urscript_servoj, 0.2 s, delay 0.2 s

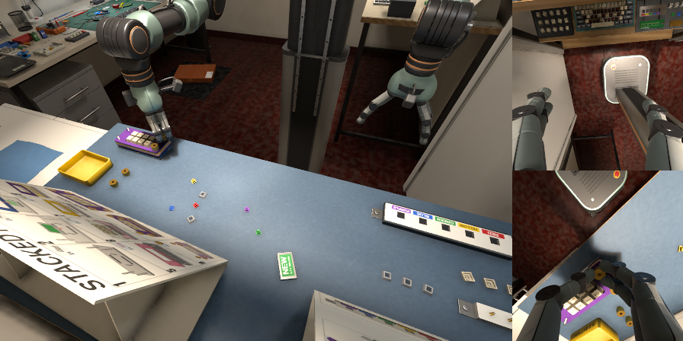R joints -7 9 105 9 -97 -49, 378 -278 49, 0 0 -100, 63 78 0, 6, tips 0 -12 145, 12 11 146, -12 11 146. L joints -46 12 132 9 -85 90, 173 264 62, -1 -1 -100, -13 -99 1, 126, tips 0 75 145, 12 -74 147, -12 -74 147. Torso joints 902. Base. Camera 757 151 471, -61 -27 -75, -37 93 -3
servoj([-0.1252, 0.1556, 1.8240, 0.1598, -1.6929, -0.8534]) # right
rq_move(244) # right
set_thumb([0.000, -0.012, 0.145]) # right
set_index([0.012, 0.011, 0.146]) # right
set_middle([-0.012, 0.011, 0.146]) # right
servoj([-0.8058, 0.2064, 2.3018, 0.1507, -1.4919, 1.5765]) # left
rq_move(0) # left
set_thumb([0.000, 0.075, 0.145]) # left
set_index([0.012, -0.074, 0.147]) # left
set_middle([-0.012, -0.074, 0.147]) # left
set_torso([0.902])
set_base([0.000, 0.000, 0.0000])

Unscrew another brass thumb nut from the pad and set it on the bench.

servoj([-0.1151, 0.1502, 1.8166, 0.1470, -1.6973, -1.7787]) # right
rq_move(255) # right
set_thumb([0.000, 0.001, 0.139]) # right
set_index([0.012, -0.001, 0.141]) # right
set_middle([-0.012, 0.001, 0.142]) # right
servoj([-0.8056, 0.2053, 2.3018, 0.1495, -1.4923, 1.5757]) # left
set_base([0.000, 0.000, -0.0002])
